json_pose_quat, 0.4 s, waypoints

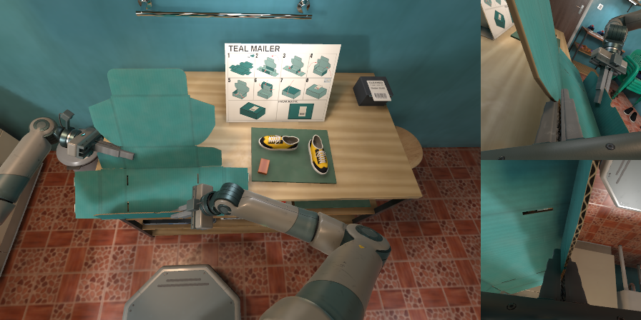R 399 -46 22, 4 70 -71, -100 -1 -6, 2. L 586 105 101, -19 -94 -28, -83 0 55, 2. Base. Camera 190 -222 830, 45 -5 -89, -3 -100 4
{"right": {"position": [0.399, -0.046, 0.022], "rotation": [0.285, -0.664, 0.645, 0.249], "gripper": 0.002}, "left": {"position": [0.586, 0.105, 0.101], "rotation": [0.556, 0.672, -0.437, 0.222], "gripper": 0.002}, "base": [0.000, 0.000, 0.000]}

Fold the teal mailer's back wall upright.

{"right": {"position": [0.395, -0.045, 0.036], "rotation": [0.297, -0.667, 0.639, 0.242], "gripper": 0.000}, "left": {"position": [0.579, 0.104, 0.079], "rotation": [0.473, 0.626, -0.524, 0.331], "gripper": 0.001}}
